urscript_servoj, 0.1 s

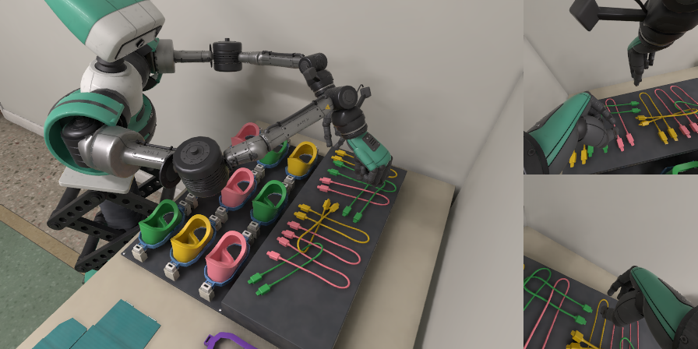R joints 105 30 -79 61 53 -88 66, 717 -258 144, -1 2 -100, 77 -63 -2, 12, tips 15 28 125, 16 65 125, 6 44 74, -10 40 66, -21 39 60. L joints 98 9 -71 57 84 -59 30, 660 -110 142, -18 -41 -89, -91 41 0, 0, tips 15 -37 124, 16 -57 126, 6 -44 74, -10 -40 66, -21 -39 59. Torso joints 178. Base. Camera 437 -883 740, 2 74 -67, 100 -3 0
servoj([1.8410, 0.5287, -1.3722, 1.0572, 0.9278, -1.5386, 1.1581]) # right
rq_move(224) # right
set_thumb([0.015, 0.028, 0.125]) # right
set_index([0.016, 0.065, 0.125]) # right
set_middle([0.006, 0.044, 0.074]) # right
set_ring([-0.010, 0.040, 0.066]) # right
set_little([-0.021, 0.039, 0.060]) # right
servoj([1.7172, 0.1505, -1.2346, 0.9963, 1.4586, -1.0380, 0.5294]) # left
rq_move(255) # left
set_thumb([0.015, -0.037, 0.124]) # left
set_index([0.016, -0.057, 0.126]) # left
set_middle([0.006, -0.044, 0.074]) # left
set_ring([-0.010, -0.040, 0.066]) # left
set_little([-0.021, -0.039, 0.059]) # left
set_torso([0.178])
set_base([0.000, 0.000, 0.0000])

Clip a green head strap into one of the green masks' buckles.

servoj([1.8365, 0.5314, -1.3721, 1.0621, 0.9264, -1.5363, 1.1615]) # right
set_thumb([0.016, 0.027, 0.124]) # right
set_index([0.015, 0.065, 0.125]) # right
set_middle([0.007, 0.043, 0.074]) # right
servoj([1.7145, 0.1505, -1.2354, 0.9963, 1.4574, -1.0352, 0.5286]) # left
set_index([0.016, -0.058, 0.126]) # left
set_ring([-0.010, -0.041, 0.066]) # left
set_little([-0.020, -0.039, 0.059]) # left
set_base([0.000, 0.000, -0.0002])
